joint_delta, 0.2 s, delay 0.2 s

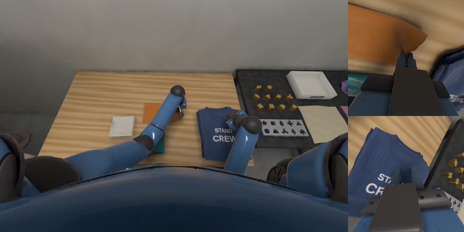R joints 23 -15 130 13 -83 -66, 435 -310 966, 58 0 -82, 58 -70 41, 30. L joints -28 23 74 0 -90 30, 538 -30 864, 10 -5 -99, 2 -100 5, 9. Torso joints 741. Base. Head 0 63. Camera 93 0 1647, 46 0 -89, 0 -100 0

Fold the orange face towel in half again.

R500500500500500500500 L560445622563483447496 B500500500
